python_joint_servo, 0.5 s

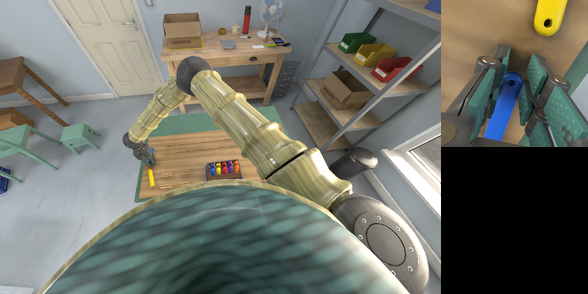R joints 96 -16 44 77 -69 -46 81, 649 289 30, 0 0 -100, -1 100 0, 21. Torso joints 836. Base. Head -15 57. Camera 118 -19 851, 53 -14 -83, -26 -97 0
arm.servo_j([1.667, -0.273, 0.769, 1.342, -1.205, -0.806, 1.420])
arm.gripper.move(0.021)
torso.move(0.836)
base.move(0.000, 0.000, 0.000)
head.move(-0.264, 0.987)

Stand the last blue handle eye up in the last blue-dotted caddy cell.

arm.servo_j([1.702, -0.261, 0.782, 1.373, -1.186, -0.813, 1.417])
arm.gripper.move(0.000)
